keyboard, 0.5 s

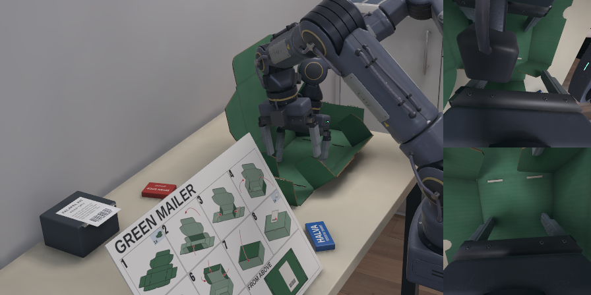R 142 815 1581, -18 94 -30, -86 0 50, 103. L 118 737 1487, 14 99 -8, 85 -16 -50, 109. Base. Camera 832, -3 44 90, 100 6 0

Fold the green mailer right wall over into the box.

L> a18 r3 w10 i4 j7
